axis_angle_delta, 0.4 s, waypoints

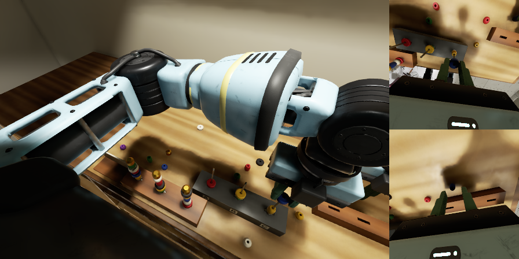R 524 -235 863, 0 0 -100, -2 -100 0, 35. L 391 -67 936, 1 0 -100, -1 -100 0, 23. Base. Camera 199 35 1268, 61 30 -74, 45 -90 0

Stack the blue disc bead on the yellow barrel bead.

left position: 0.0 0.0 -4.4; rotation: -0.27 -0.83 0.48 0.1; gripper: 1.6
base: 0.0 0.0 0.0
